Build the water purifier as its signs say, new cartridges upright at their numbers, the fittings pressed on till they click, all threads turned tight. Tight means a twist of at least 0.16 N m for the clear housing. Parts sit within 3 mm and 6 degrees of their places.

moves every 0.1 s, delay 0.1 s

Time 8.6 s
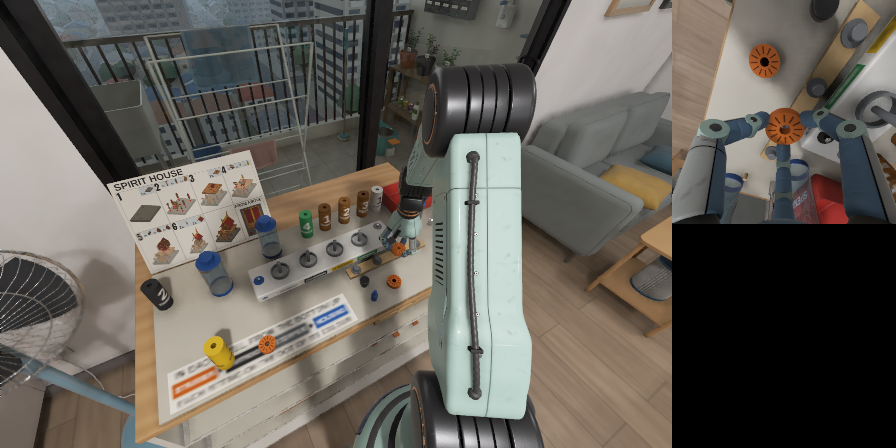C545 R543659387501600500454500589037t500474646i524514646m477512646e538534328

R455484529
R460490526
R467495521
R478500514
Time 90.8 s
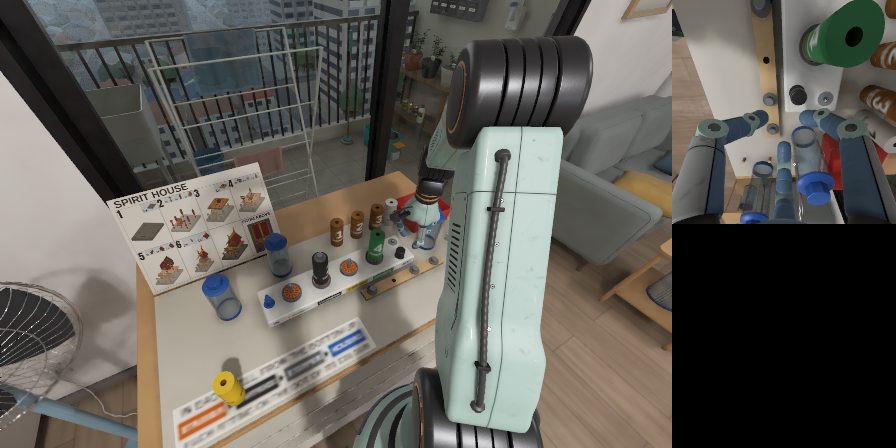C545 R557649381500600500526500597041t500471647i525514646m476515646e545526319

R507519493500554500500
R507520494500553500500
R507520494500551500500
R506519494500546500500
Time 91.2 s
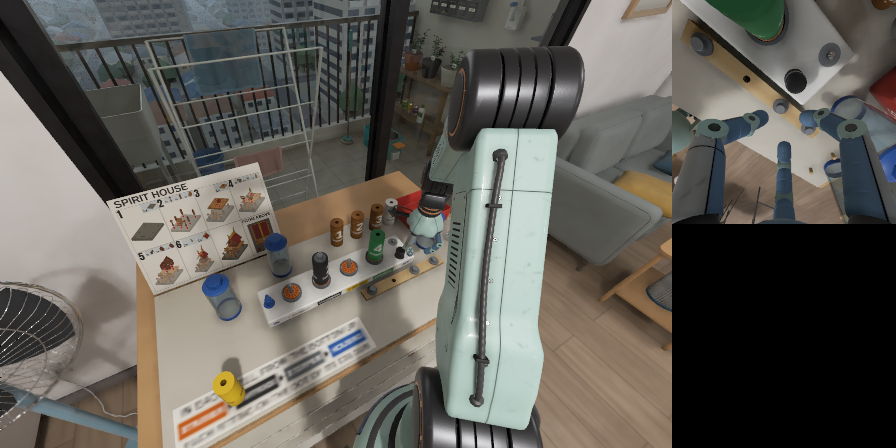C545 R560656378500600500582500557041t500471647i525514646m476515646e547529322

R505518495500538500500
R503517496500527500500
R502515498500516500500
R501512499500508500500
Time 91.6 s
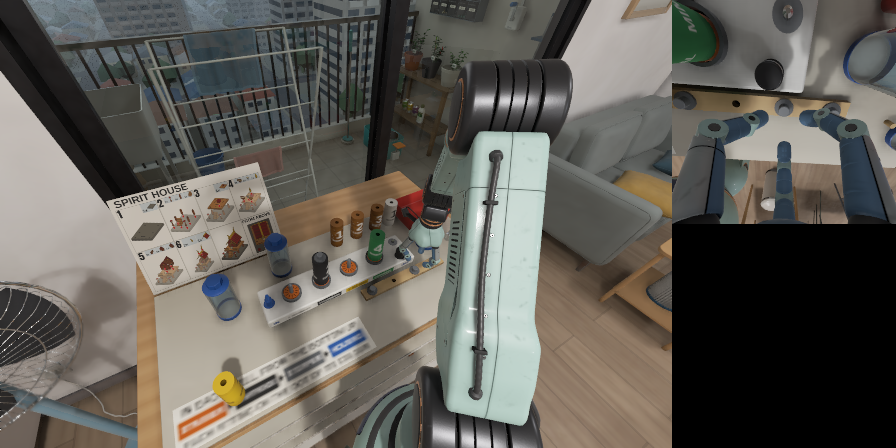C545 R562665376500600499600500500041t500471647i525514646m476515646e549533327

R500508500
R500504500
hold
hold
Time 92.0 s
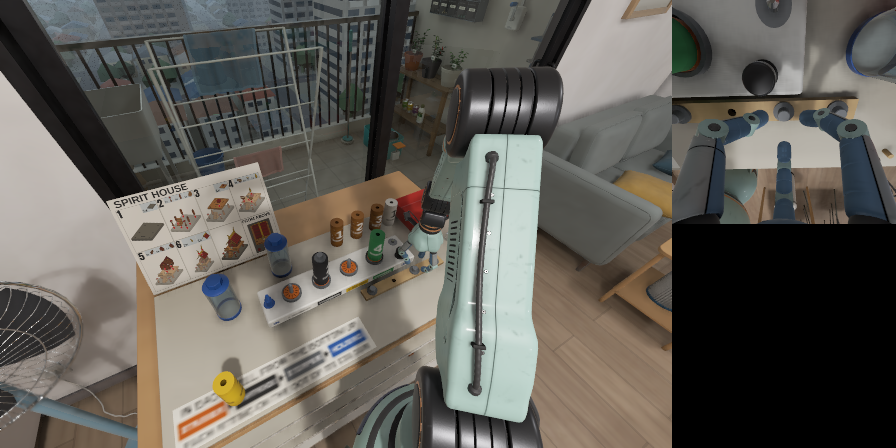C545 R562668376500600499600500495041t500471647i525514646m476515646e549535328

Rt500505500i497498500m503498500
hold
Ri496498500
hold
Rt500506498i493496498m507496498
